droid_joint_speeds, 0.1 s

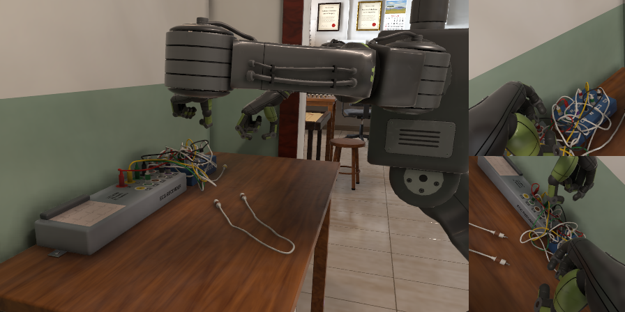R joints 100 45 -98 133 61 -67 71, 395 -70 132, -2 5 -100, 90 44 0, 13, tips 17 27 107, 17 67 108, 7 44 74, -10 40 66, -21 39 60. L joints 95 41 -94 116 45 -50 84, 525 27 186, 21 -39 -90, -93 21 -31, 16, tips 17 -24 106, 17 -67 108, 6 -43 74, -10 -40 66, -21 -39 59. Torso joints 336. Base. Camera 33 881 333, 40 -89 -23, -91 -41 1

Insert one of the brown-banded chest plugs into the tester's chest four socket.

[-0.44, -0.70, -0.14, -0.35, -0.51, 0.09, 0.15, 0.86, 0.000, 0.000, 0.000, 0.000, 0.000, 0.000, 0.000, 0.000, 0.000, 0.000, 0.000, 0.000, 0.000, 0.000, 0.000, -0.50, 0.69, 0.34, 0.72, -0.71, 0.16, 0.80, 0.87, 0.000, -0.017, -0.009, 0.013, 0.037, -0.018, 0.000, 0.000, -0.010, 0.001, -0.003, -0.011, 0.000, 0.000, 0.000, -0.002, 0.000, 0.000, 0.00]
